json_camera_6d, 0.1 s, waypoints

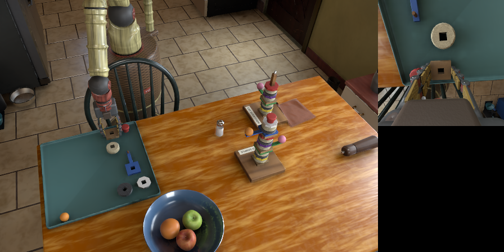R -351 25 1481, -1 67 74, -95 22 -22, 55. Base. Camera 1130, 1 -68 -73
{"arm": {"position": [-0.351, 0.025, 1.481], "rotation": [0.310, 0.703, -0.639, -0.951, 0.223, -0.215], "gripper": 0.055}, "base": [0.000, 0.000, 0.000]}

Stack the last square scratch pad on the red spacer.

{"arm": {"position": [-0.350, 0.005, 1.459], "rotation": [0.309, 0.704, -0.639, -0.951, 0.223, -0.215], "gripper": 0.046}, "base": [0.000, -0.001, 0.000]}
